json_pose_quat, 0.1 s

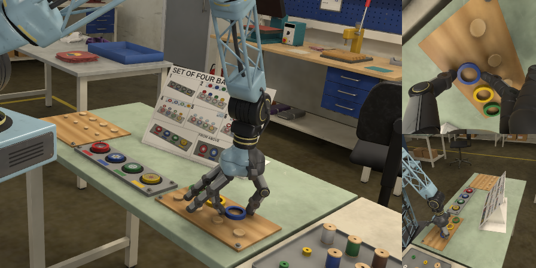R 539 -383 24, 0 0 -100, -61 80 0, 53, tips 0 -39 176, 30 124 157, 0 37 178, -30 124 157. Camera -482 -787 615, 83 43 -34, 49 -87 9
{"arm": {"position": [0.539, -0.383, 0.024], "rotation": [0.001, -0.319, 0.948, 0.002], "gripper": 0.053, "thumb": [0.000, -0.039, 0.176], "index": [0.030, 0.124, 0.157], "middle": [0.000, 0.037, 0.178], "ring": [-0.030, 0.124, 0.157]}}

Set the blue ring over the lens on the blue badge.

{"arm": {"position": [0.539, -0.383, 0.023], "gripper": 0.038, "thumb": [0.000, -0.037, 0.176], "index": [0.030, 0.123, 0.158], "middle": [0.000, 0.035, 0.178], "ring": [-0.030, 0.123, 0.158]}}
